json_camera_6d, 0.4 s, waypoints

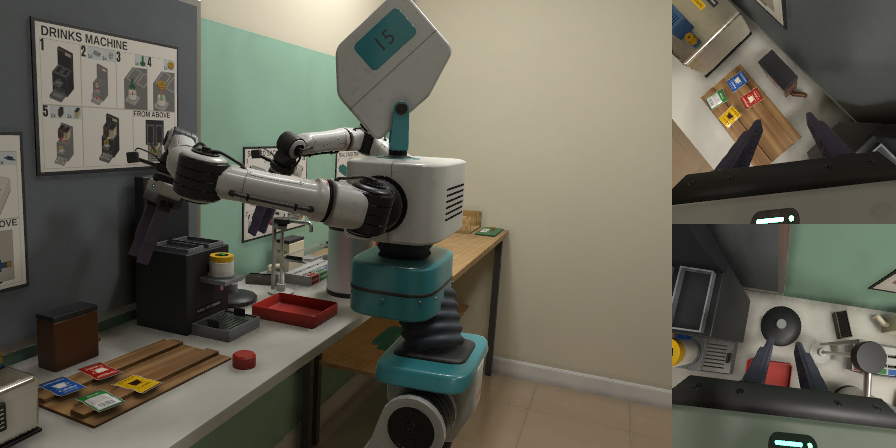R -219 15 1661, -38 87 30, 43 -12 90, 38. L -428 66 1292, -34 94 -4, -48 -14 86, 80. Base. Camera 508, 4 -99 -16
{"right": {"position": [-0.219, 0.015, 1.661], "rotation": [-0.818, -0.473, 0.327, 0.428, -0.122, 0.895], "gripper": 0.038}, "left": {"position": [-0.428, 0.066, 1.292], "rotation": [-0.808, -0.309, -0.501, -0.484, -0.136, 0.864], "gripper": 0.080}, "base": [0.000, 0.000, 0.000]}

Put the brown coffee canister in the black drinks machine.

{"right": {"position": [-0.219, 0.015, 1.661], "rotation": [-0.819, -0.471, 0.328, 0.428, -0.122, 0.895], "gripper": 0.038}, "left": {"position": [-0.517, 0.110, 1.241], "rotation": [-0.518, -0.351, -0.780, -0.808, -0.100, 0.581], "gripper": 0.080}, "base": [0.000, 0.000, 0.000]}
